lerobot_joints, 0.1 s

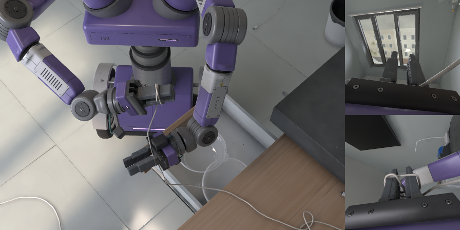R joints 23 66 46 91 61 54 132, 502 121 441, -2 96 28, 1 28 -96, 16. L joints 8 65 -3 85 -77 -66 5, 624 19 261, 52 -85 0, 82 50 27, 22. Torso joints 172. Camera 1111 191 1410, -49 -5 -87, -6 100 -3
{"right_j1.pos": 22.5, "right_j2.pos": 65.8, "right_j3.pos": 46.0, "right_j4.pos": 90.9, "right_j5.pos": 61.5, "right_j6.pos": 54.0, "right_j7.pos": 131.6, "right_grip.pos": 17, "left_j1.pos": 8.5, "left_j2.pos": 65.1, "left_j3.pos": -2.9, "left_j4.pos": 85.2, "left_j5.pos": -77.1, "left_j6.pos": -66.1, "left_j7.pos": 4.6, "left_grip.pos": 24, "t1.pos": 171.6}

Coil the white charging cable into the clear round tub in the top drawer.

{"right_j1.pos": 24.0, "right_j2.pos": 66.7, "right_j3.pos": 48.8, "right_j4.pos": 91.3, "right_j5.pos": 59.2, "right_j6.pos": 51.9, "right_j7.pos": 114.1, "right_grip.pos": 60, "left_j1.pos": 8.5, "left_j2.pos": 65.1, "left_j3.pos": -2.9, "left_j4.pos": 85.2, "left_j5.pos": -77.1, "left_j6.pos": -66.1, "left_j7.pos": 4.6, "left_grip.pos": 24, "t1.pos": 171.6}
